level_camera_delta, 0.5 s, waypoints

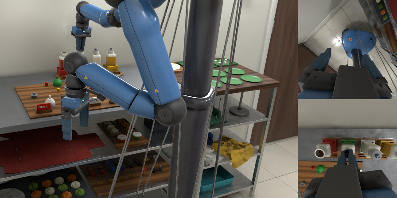R -340 520 1951, -11 98 14, 78 0 62, 11. L -200 560 1071, 0 100 0, 34 0 94, 94. Base. Camera 673, 3 38 93, 100 -7 0

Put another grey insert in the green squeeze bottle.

R500500499500500500517 L499500501500500500500 B500500500
